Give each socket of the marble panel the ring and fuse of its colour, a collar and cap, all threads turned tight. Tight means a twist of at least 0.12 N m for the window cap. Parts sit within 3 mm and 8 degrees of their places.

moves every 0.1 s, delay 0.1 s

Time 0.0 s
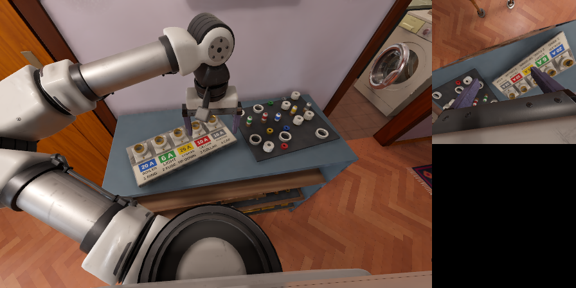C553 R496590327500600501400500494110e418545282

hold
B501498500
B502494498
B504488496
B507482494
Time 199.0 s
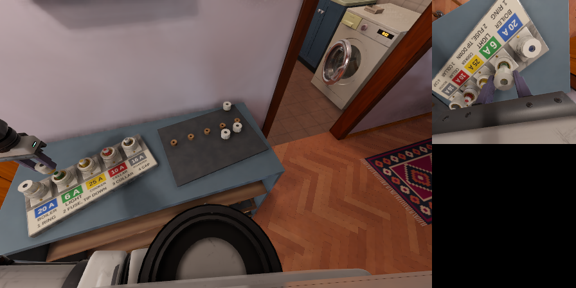C554 R363625320500600500401500486039e412556244

R500513501500494500500
R500518501500493500500
R500519500500493500500
R501516500
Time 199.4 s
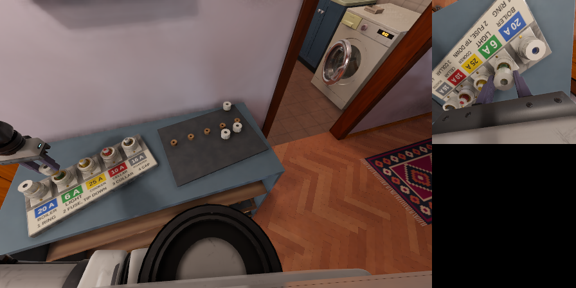C554 R363629320500600500402500481039e411558245

R501511500
R500506500
hold
hold
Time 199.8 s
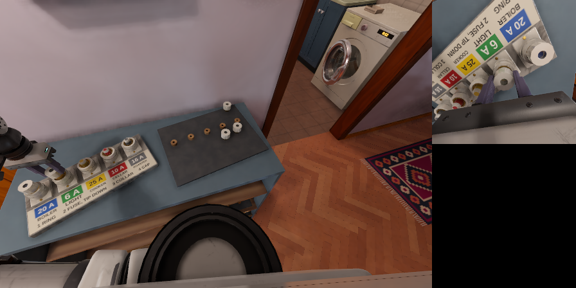C554 R363635320500600500403500476039e411560245

R500502500500525500500
R500502500500549500500
R500502500500562500500
R500502500501563500500e498512496
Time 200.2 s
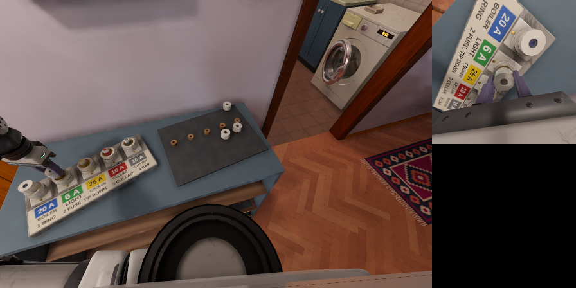C554 R363635320500600500402500519039e411561244

R500502500501564500500
R501502500500564500500
R501502500500564499500
R501502500500564499500
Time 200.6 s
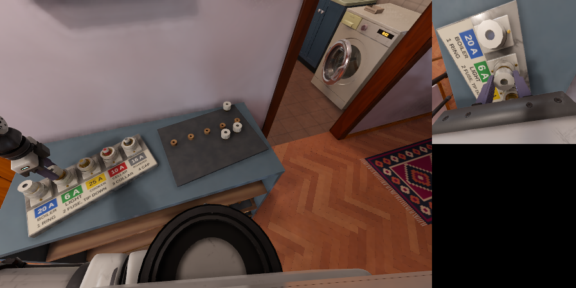C554 R363635320499600500454499589039e410564243

R501502500500564499500
R501502499500564499500
R501502499500563499500
R501502499500563499500
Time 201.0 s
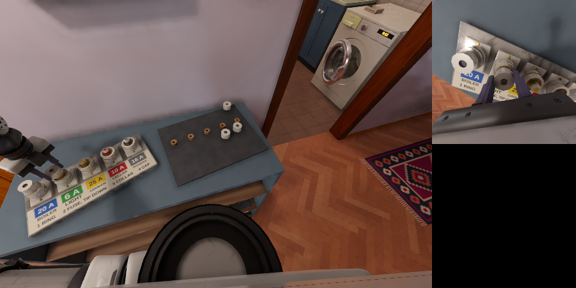C554 R363635320499600501530500596039e410567243

R501502499500564499500
R501502499499564499500
R501502499499564499500
R501502498499564499500
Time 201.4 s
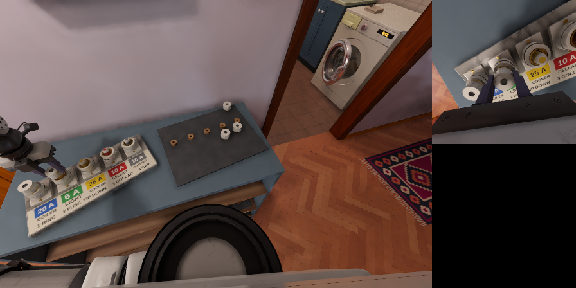C554 R363635320499600501593500537039e410568242

R501502498499564500500
R500502498499563500500
R500503498499563500500
R500503498499564500500
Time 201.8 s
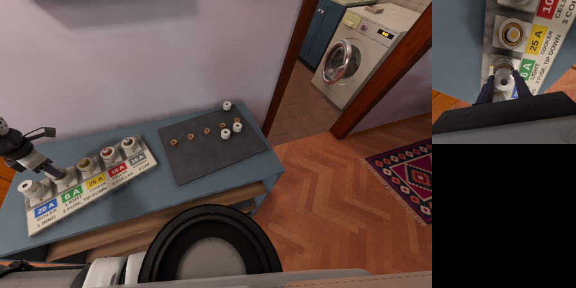C554 R363635320500600501581501442039e410570242

R500503499499564500500
R500503499499564500500
R499503499499563500500
R499503499500563500500
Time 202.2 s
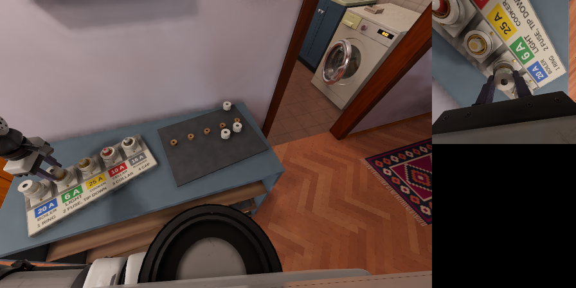C554 R363635320500600501505501400039e410571242

R499503499500564500500
R499503500500560501510
R500503500500539500509
R500503500500516500500
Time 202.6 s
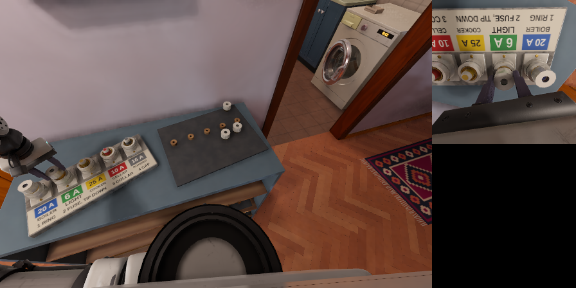C554 R363635320500600501429501430039e410572242

hold
hold
hold
R500499500500496500500
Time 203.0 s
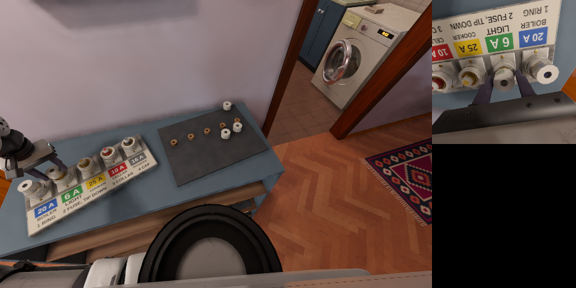C554 R363636320500600501425500434048e410572242

R499499500500476500500
R500500500500453500500
R500500500500440500500
R500500500500438500500
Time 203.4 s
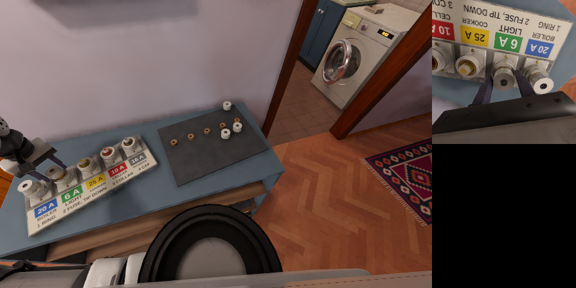C554 R363636320500600501460501408048e410572242

R500500500499438500500
R500500500499438500500e501500499
R500500500500437500500
R500500500500437501500
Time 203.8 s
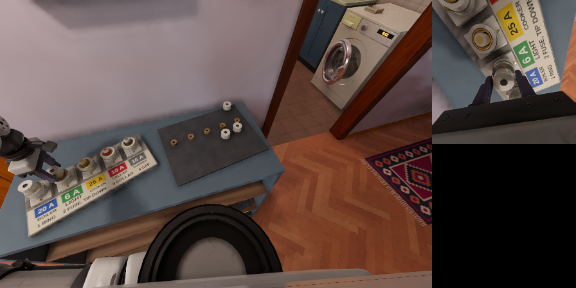C554 R363636320500600500545500411048e410571242

R500500500500438500500
R500500500500438500500
R500500500500437500500
R500500500500437500500
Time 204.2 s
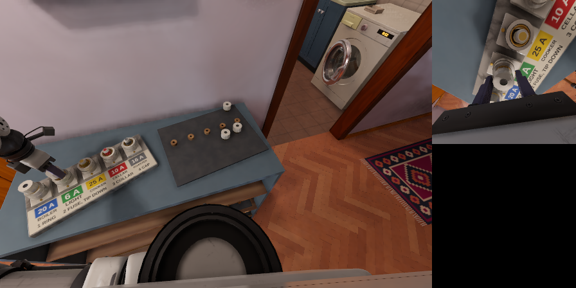C554 R363636320500600500595500468048e410570242

R500500500500438500500
R500500500500438500500
R500500500500438500500
R500500500500437500500
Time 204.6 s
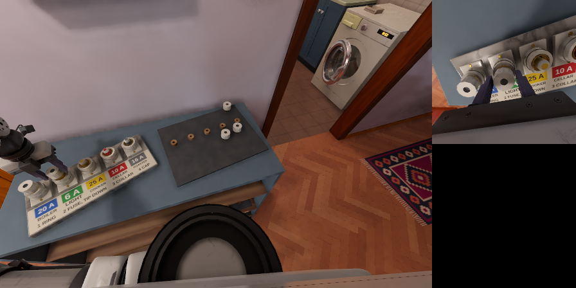C554 R363636320500600501578499562048e410569242

R500500500499437501500
R500500500499438500500
R500500500500438500500e500498501
R500500500500438500500
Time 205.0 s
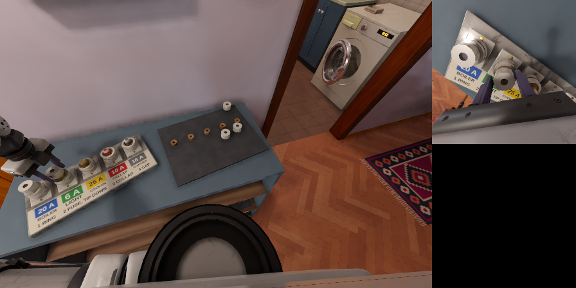C554 R363636320500600500502500600048e410567243

R500500500500437501500
R500499500500437501500
R500500500500438500500
R500500500500438500500
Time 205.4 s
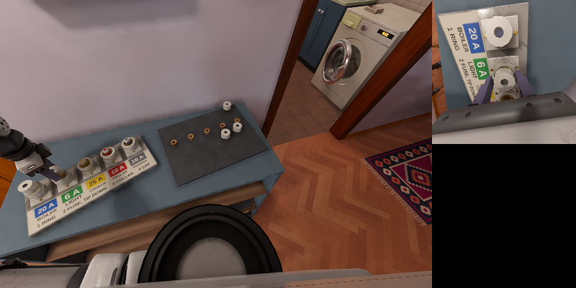C554 R363636320499600500431499572048e410564243

R500500500500438500500
R500499500500441500483
R500500500500462500500
R499501500500485500500
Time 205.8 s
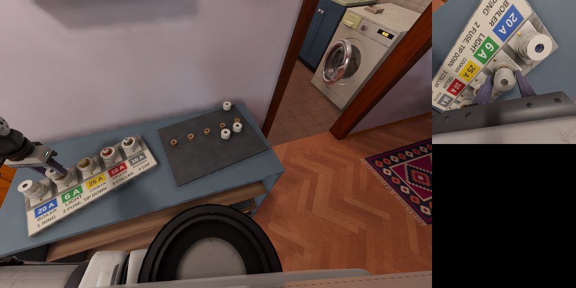C554 R363636320500600500401500486048e411562244

R500500500
hold
hold
R500500500500500500491
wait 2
R500500500500525500500
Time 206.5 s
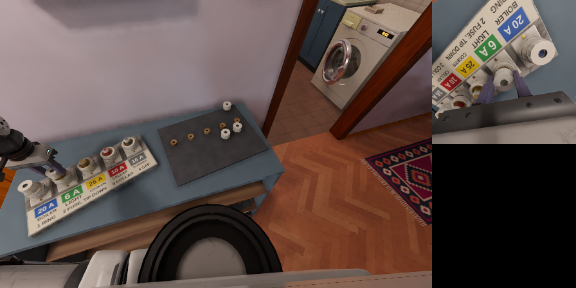C554 R363636320500600500402500481039e411561244

R500500500500549500500e499508497
R500500500500561500500
R500500500500562499500
R500500500500563499500
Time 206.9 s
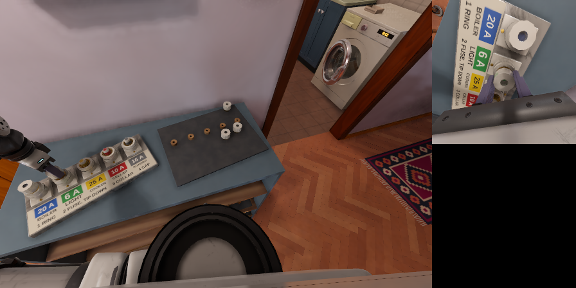C554 R363636320499600501411499545039e410563243

R501500500500563500500
R501500500500563500500
R501500500500563499500
R501500499500563499500
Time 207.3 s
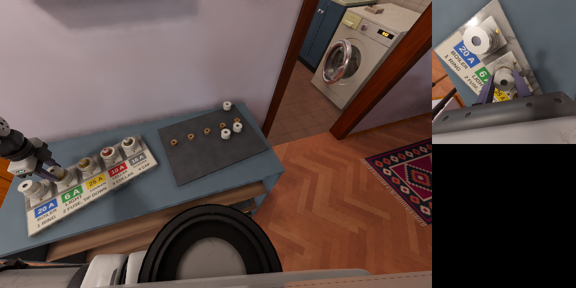C554 R363636320499600501468499595039e410566243

R501500499500563500500
R501500499499562500500
R501501499499562500500
R501501499499563500500
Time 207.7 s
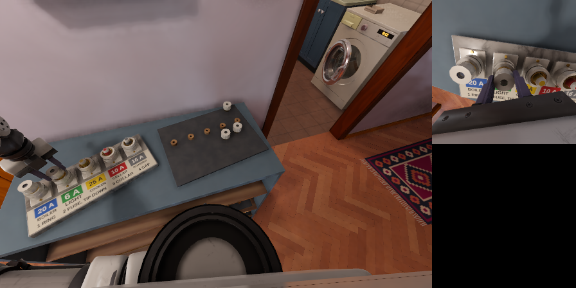C554 R363636320499600501562500578039e410568242

R501501499499563500500
R501501499499563500500
R501501498499563500500
R500501498500562500500
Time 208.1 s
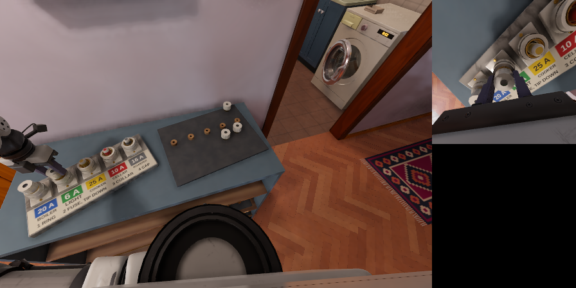C554 R363636320500600501600500500039e410569242

R500501498499562500500
R500501499499563500500
R500501499500563500500
R500501499500563500500
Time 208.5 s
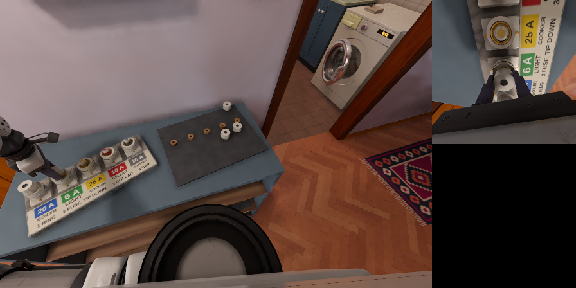C554 R363637320500600501563501423039e410571242

R500501499500562500500
R500501499500562500500
R500501499500563500500
R500501499500563500500
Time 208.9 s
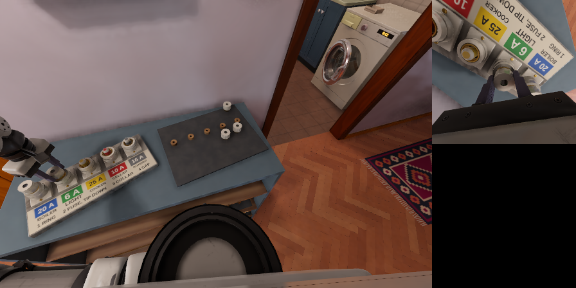C554 R363637320500600501480501402039e410572242

R500501500500559500510
R500501500500538500509
R500501500500515500500
hold
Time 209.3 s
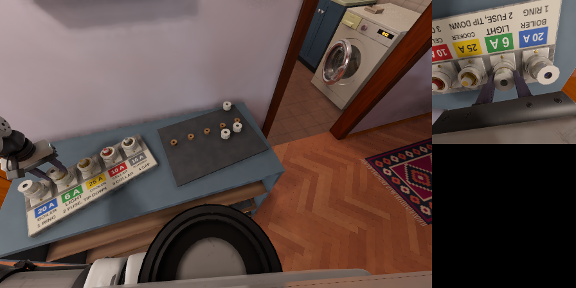C554 R363637320500600500424500435044e410573242

R500500500500496500500
R500499500500475500500
R500499500500453500500
R500500500500440500500
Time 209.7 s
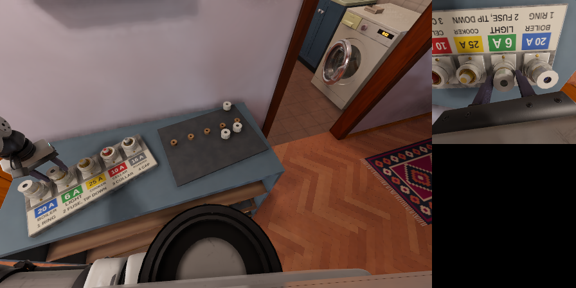C554 R363637320500600500440500420048e410573242

R500500500500438500500e500500500
R500500500500438500500
R500500500500438500500
R500500500500437500500
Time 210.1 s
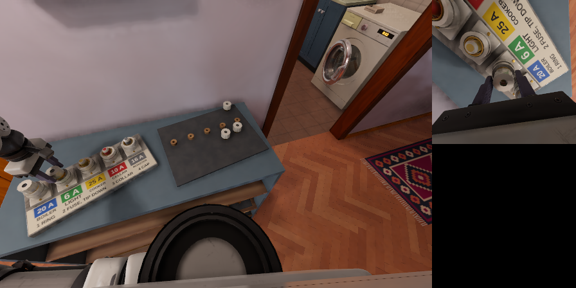C554 R363636320500600501522501403048e410572242

R500500500500437500500
R500500501500437500500
R500500500500438500500
R500500500500438500500e500501499
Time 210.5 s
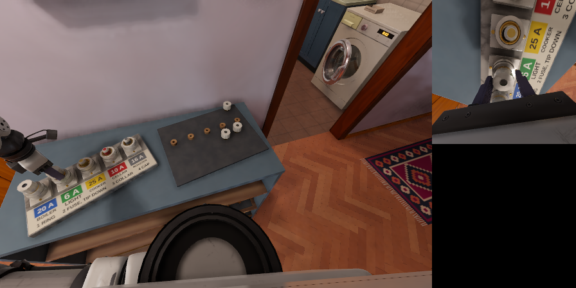C554 R363637320500600501590500456048e410570242

R500500500500438500500
R500500500499437500500
R499500500499437500500
R500500500500438501500
